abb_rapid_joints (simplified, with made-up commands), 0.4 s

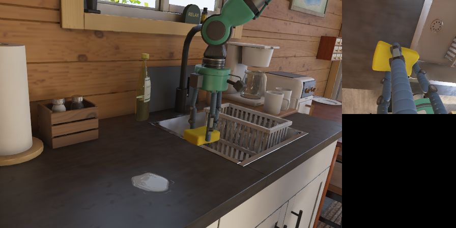R joints 14 13 34 90 -1 43 -24, 685 -166 230, 0 -1 -100, 18 -98 1, 61. Torso joints 157. Camera 789 621 524, 0 -95 -30, -100 -3 8
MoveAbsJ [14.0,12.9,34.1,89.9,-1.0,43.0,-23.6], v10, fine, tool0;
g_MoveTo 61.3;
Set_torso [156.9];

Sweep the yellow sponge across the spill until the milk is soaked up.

MoveAbsJ [7.3,18.8,32.9,84.0,-0.4,43.8,-16.8], v300, fine, tool0;
g_MoveTo 60.4;
